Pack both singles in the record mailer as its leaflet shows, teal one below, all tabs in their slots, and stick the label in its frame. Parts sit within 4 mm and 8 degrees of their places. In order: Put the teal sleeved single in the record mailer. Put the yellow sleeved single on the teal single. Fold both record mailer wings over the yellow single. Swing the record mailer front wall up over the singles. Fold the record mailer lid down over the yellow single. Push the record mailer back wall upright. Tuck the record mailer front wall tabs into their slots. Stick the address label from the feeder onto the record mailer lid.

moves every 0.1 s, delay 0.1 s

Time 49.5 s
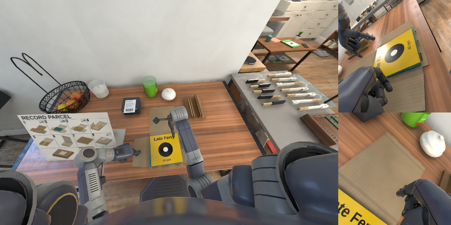C555 R502660333505596471479530593067t515491623i515602625m506543574r490540566l478539559e527628254 L446667288508600504410509457027t516482606i516424608m506457574r490460566l478461560e450625211

R515498517488490506500t500511491 L502516499
R517499514489488506500t501512484i500492489 L501508499
R520499510491487506500t501510486i501488482 L501502499
R522500505494486506500t500505492i501489484
R523502499497484506500t500502498i500500501
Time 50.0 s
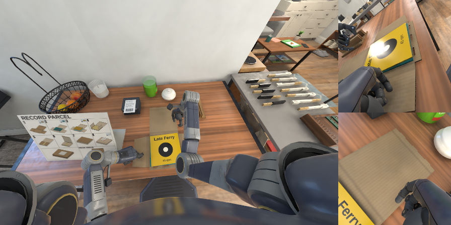C555 R511659341503587450456546577033t516515610i515581616m506543574r490540566l478539559e518621273 L448675288507600504410508457027t516482606i516424608m506457574r490460566l478461560e450624209

R523503493500484506500t500507498i499498503m500500498r500500499l501500499
R524503488503484506500t500501500i500499498m501500500r500500501l501500500
R523503484505484506500t500503500i501493493m500500499r500500499l500500499
R522504481506485506500t500506499i502491493m500500497r500500497l500500497
R522505479506485506500t500499499i499503500m500500501r500500501l500500501
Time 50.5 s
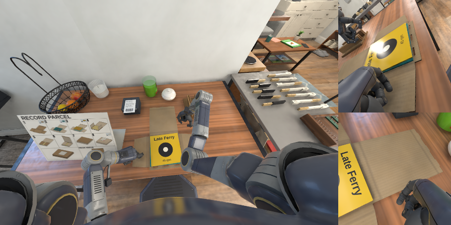C555 R524661337508588453430538560025t516519607i516576609m506543573r490540566l479539559e524623275 L448675287507600504410508457027t516482606i516424608m506457574r490460566l478461560e450624209

R521504478506485506500i499504500r500500502
R520504476507485506500t500495500i499505501r500500502l500500502
R519504474508486507500
R517503471508487508500
R515503469509488508500
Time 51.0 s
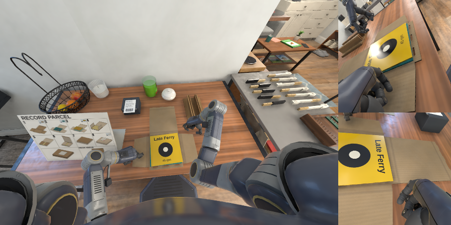C555 R535664325508595468411522541027t516518606i516576608m506543574r490540566l478539560e534628264 L448675288507600504410508457027t516482606i516424608m506457574r490460566l478461560e450624209

R512503465510489508500
R508502462511491508500
R502501463512494508500
R496500463512497508500e550482434
R493504467510499507500e533478443
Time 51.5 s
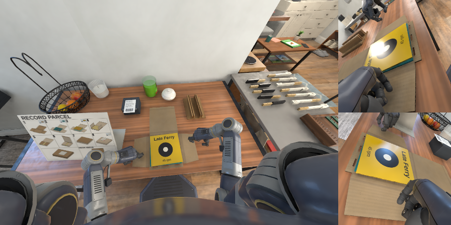C555 R540665307499599490403501525027t516518606i516576608m506543574r490540566l478539559e556630237 L448675288507600504410508457027t516482606i516424608m506457574r490460566l478461560e450624209

R492512476508500505500
R494519486505500503500
R497523494
R499521499 L500502500
R500516500 L500507499
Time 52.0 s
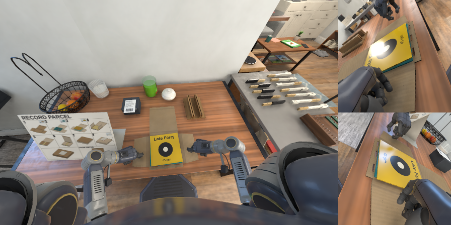C555 R537672297491600502403491524027t516518606i516576608m506543574r490540566l478539559e567621218 L448675288507600504410508457027t516482606i516424608m506457574r490460566l478461560e450624210

R500509500 L500507499
hold
L500501500
hold
hold
R498501500 L502500500
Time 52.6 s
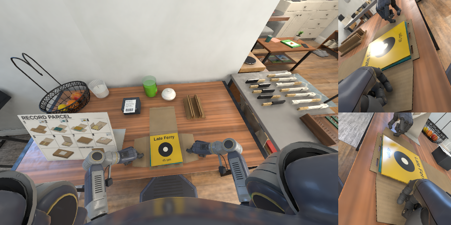C555 R537677297491600502403491524027t516518606i516576608m506543574r490540566l478539559e566621218 L447677288507600504410508457027t516482606i516424608m506457574r490460566l478461560e450624210

R497501500 L504500500
R496501500 L505500500
R495501499 L505500500
R495501499 L504500500
R496500499 L504499500
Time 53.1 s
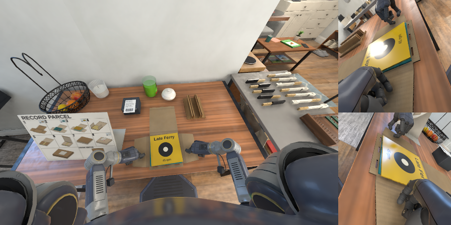C555 R535677297491600502403491524027t516518606i516576608m506543574r490540566l478539559e566621218 L450677288507600504410508457027t516483606i516424608m506457574r490460566l478461560e450624209

R496498499 L503497500t501500500
R497495499t501500500 L502495500
R497492499 L502492500
R497489499500500500500t502502500 L503489500t502498500
R496486499t502502499 L504487500t502497499
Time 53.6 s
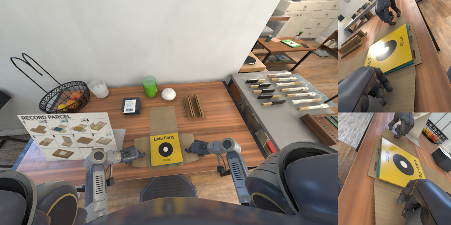C555 R534674297491600502403491524029t515516607i516576608m506543574r490540566l478539559e567621217 L450674288507600504410508457029t516484607i516424608m506457574r490460566l478461560e449624208

R494484499t502503499 L506485500
R492483499 L509483500
R489482498t502504498 L512482500t502496498
R485482498 L515483500500500499500
R482484498 L517485501t502496498
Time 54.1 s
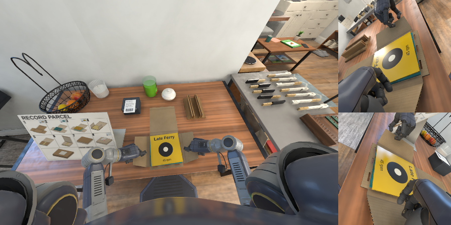C555 R532666297492600503403492524029t515516607i516576608m506543574r490540566l478539559e567621217 L453665289507600504410508457028t516483607i516424608m506457574r490460566l478461560e449624208

R479486497t502503499 L520487501
R480489497499501501500 L520490501500499499500
R493495497498508502500 L507496498499492497500
R508501496497514504500 L492500494498486496500t501500500
R515501495497517505500 L485500492498483495500
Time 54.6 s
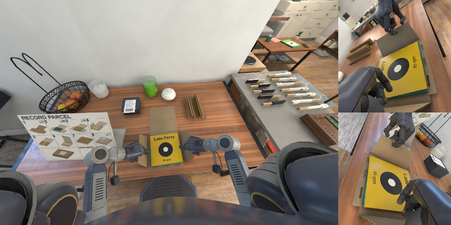C555 R526659295490600501405491531025t517520606i516576608m506543574r490540566l478539559e567620216 L459659288509600503414509450024t517480605i516424608m506457574r490460566l478461560e449622205

R517499495497518504500t500499500 L484499492498483495500t500502501
R517499495497517503500t499498501 L484500492497483496500t499502501
R517501496497516503500 L484501493497483496500
R517502496496516504500 L484502493497483496500
R516503495495517504500 L485503492496484495500
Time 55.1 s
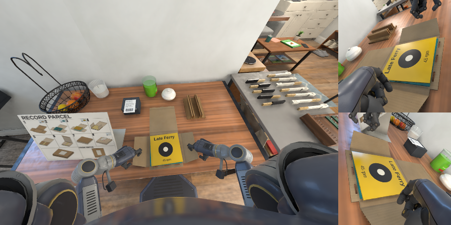C555 R535660293483599499421487560027t517518607i516576608m506543574r490540566l478539559e565614205 L451660284517599502436513424026t517482606i516424608m506457574r490460566l478461560e456617198

R516504493494516504500 L486504491495485495500
R515505493494515505500 L486505490495485494500
R515507493493515505500 L486507489495484494500
R514508492493515504500 L488508490494485494500e508495496
R512510492493515504500 L490510491494485495500e502494493
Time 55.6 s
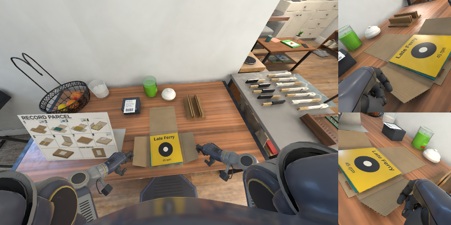C555 R543662290473596494444490583027t517518607i516576608m506543574r490540566l478539559e559609199 L443662279527596500463510408026t517482606i516424608m506457574r490460566l478461560e463614196

R508513494493516503500 L492514492494485496500e504493492
R502519496494516501500 L498519495494484497500e504491491
R497522497495515500500 L503522498494485499500e502489489
R497514499497509500500 L503514499497491500500e501492492
hold
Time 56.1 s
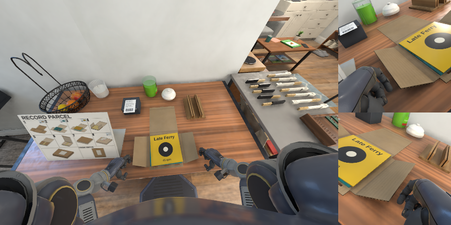C555 R545672287467594492471498596027t517518607i516576608m506543574r490540566l478539559e552607196 L442671276533594498491501400026t517482606i516424608m506457574r490460566l478461560e465610192

R500500500
hold
R499500500 L501501500500500500500
R494503500 L507504501
R488506499 L513506502
R485500499 L515499502
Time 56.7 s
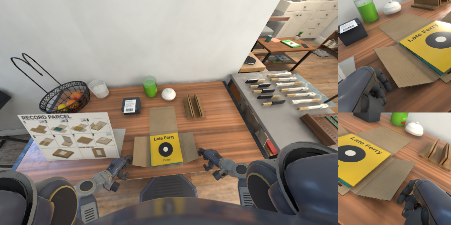C555 R544672287467594492471498596027t517518607i516576608m506543574r490540566l478539559e551606195 L444673276533594498492501400026t517482606i516424608m506457574r490460566l478461560e465609191

R485490499 L515490502e499491490
R483485498 L517486501e499489489
R481485498 L519485501
R479487498 L521486502
R477490497 L523489503i500499500e501490492
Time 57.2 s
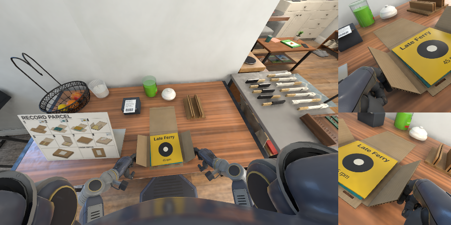C555 R535668286467594492471498596027t517518607i516576608m506543574r490540566l478539559e549603192 L453668277533594498492501400026t517482606i516424608m506457574r490460566l478461560e466604187

R474493497 L525493503e500490492
R472496498 L527497503e504491494
R473500498 L527501503e501493495
R477504498 L523504503e494496495
R498505500 L502505500i500500499e489501497
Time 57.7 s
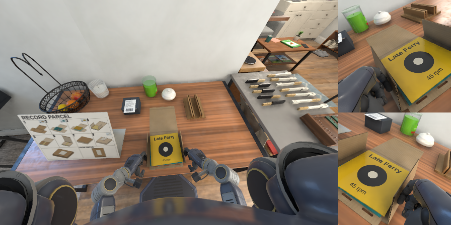C555 R520665284468594492471498596027t517518607i516576608m506543574r490540566l478539559e544599190 L467665279533594498492501400027t517482606i516423608m506457574r490460566l478461560e468599183

R520506502i500499499 L481506498e486506500
R525516502 L476515497
R519525502 L480525498
R508524501 L492524500i500500501
R497517500i500501501 L503517501
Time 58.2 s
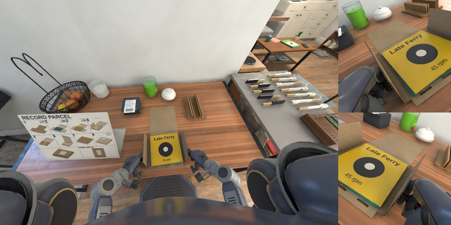C555 R526672285467594492471498596027t517518607i516576607m506543574r490540566l478539559e548602192 L461672278534594498492501400027t517482606i516423607m506457574r490460566l478461560e460602183

R493509499 L506509501
R494504499 L506503501
R495501499 L505501500i500501500
R496500500 L505500500
R496498500 L504498500
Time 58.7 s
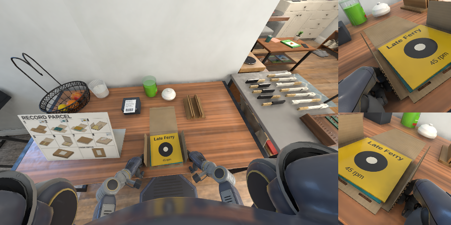C555 R525677285467594492471498596027t517518607i516577608m506543574r490540566l478539559e548603193 L463677279533594499492501400027t517482606i516424608m506457574r490460566l478461560e460603184

R496495499 L504496500
R495495499 L505495500
R494495499 L506495500
R492495499 L508495499i500499500
R492496499 L509496500
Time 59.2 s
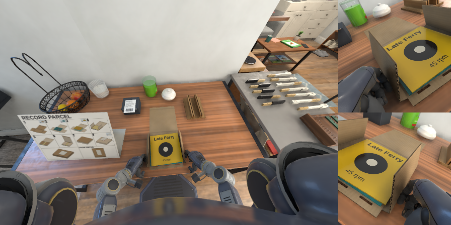C555 R523675285468594492472498596027t517518607i516576608m506543574r490540566l478539559e547603192 L464675279533594499493501400026t517482606i516425607m506457574r490460566l478461560e461602184

R491497498 L510498500
R490498498499499500500 L509499500i500498501
R491500498 L509500499
R492501499 L508501499i499498502
R493502499 L507501500
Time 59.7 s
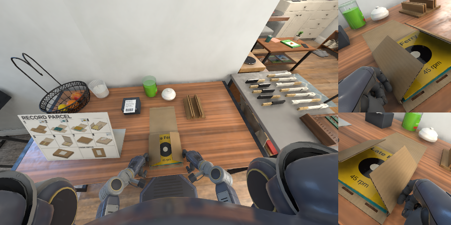C555 R520673285467594492472498596027t517518607i516576607m506543574r490540566l478539559e546602191 L468673279533594499492502400026t517482606i516424606m506457574r490460566l478461560e463601183

R494501499 L505502500
L503502500499500500500i500498502
Ri500501501
hold
hold
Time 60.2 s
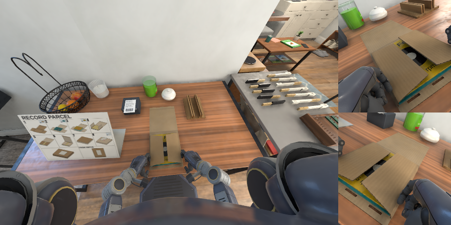C555 R518673284467594492472498596027t517518607i516576607m506543574r490540566l478539559e545602191 L470673279533594499492501400026t517482606i516424607m506457574r490460566l478461560e464601183

R506500500 L494500499
R513498501 L488498498i499498502
R515492501 L485493498
R513486505 L487486498500501501500i499499501
R509485522500501496500 L491477500502505505500i500501499
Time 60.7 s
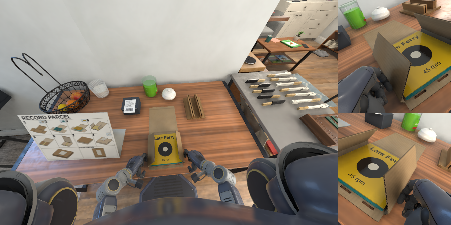C555 R523671285467594492472499596027t517518607i516577608m506543574r490540566l478539559e547601191 L465671278533594498492501400027t517482606i516422609m506457574r490460566l478461560e462601183

R504486541500503493500i500499500 L497471501504510508500
R501490550499504492500 L500471501506513510500e495493494
R498495552499504492500 L501473502506514510500i500501499
R496497552499504493500 L504478502506513510500
R494498551499503493500 L507483502507513509500
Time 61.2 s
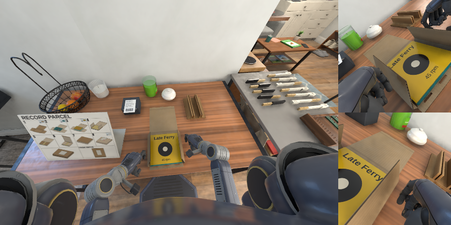C555 R524666308479597492477503597027t517518607i516576608m506543574r490540566l478539559e543617207 L463656279517598502471507405027t517482606i516424608m506457574r490460566l478461560e459598179

R494499551499503493500 L509489503508514508500
R493500551500503493500 L511494504509514507500
R491500550500502494500 L512496504509513507500
R490501550500502495500 L513498504508513507500
R489502550500503495500 L513498504508514507500
